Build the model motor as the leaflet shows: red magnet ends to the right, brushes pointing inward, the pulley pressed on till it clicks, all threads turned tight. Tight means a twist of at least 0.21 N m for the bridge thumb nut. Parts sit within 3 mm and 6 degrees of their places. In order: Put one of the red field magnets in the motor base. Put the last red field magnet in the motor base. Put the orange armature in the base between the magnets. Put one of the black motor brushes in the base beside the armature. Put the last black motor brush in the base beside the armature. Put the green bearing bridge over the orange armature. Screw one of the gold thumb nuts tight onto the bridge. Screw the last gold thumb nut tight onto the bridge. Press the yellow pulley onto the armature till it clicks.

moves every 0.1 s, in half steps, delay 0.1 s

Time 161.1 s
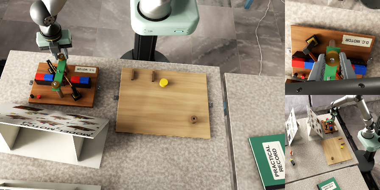C564 R433702388500600500599500513027e491593434

R501506498501538498500
R499506497501538498500
R499506497500544500500
R501506498500570500500
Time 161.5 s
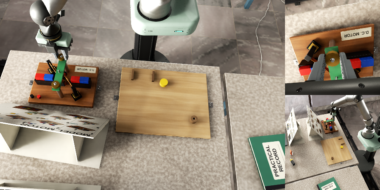C564 R433702388500600499599499483027e492593433

R501506498498594499500
R499506497498580499500
R499506497500552500500
R499506497500540500500
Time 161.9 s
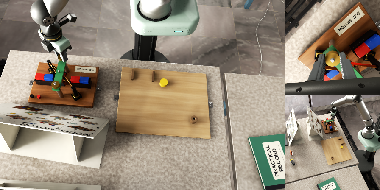C564 R433702388500600499574499433027e495593430

R499506497498540499500
R499506497498540499500
R499506497500544500500
R499506497500570500500
